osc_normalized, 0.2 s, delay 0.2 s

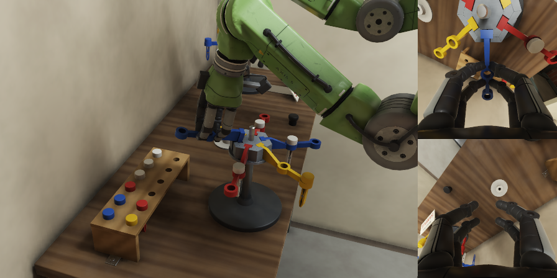R 479 -237 235, 0 0 -100, 67 75 0, 29, tips 18 -23 146, 18 23 146, -18 23 146, -18 -23 147. L 482 109 210, 23 -6 -97, -43 89 -16, 2, tips 18 8 147, 18 -10 147, -18 -9 146, -18 9 146. Base. Camera 273 814 647, 24 -82 -52, -95 -30 3

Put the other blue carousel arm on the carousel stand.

[0.000, 0.000, 0.000, 0.000, 0.000, 0.000, 0.53, 0.000, 0.000, 0.000, 0.000, 0.000, 0.000, 0.000, 0.000, 0.000, 0.000, 0.000, 0.000, 0.016, 0.003, -0.057, 0.023, 0.152, 0.014, 1.00, 0.000, 0.000, 0.000, 0.000, 0.000, 0.000, 0.000, 0.000, 0.000, 0.000, 0.000, 0.000, 0.000, 0.000, 0.000]
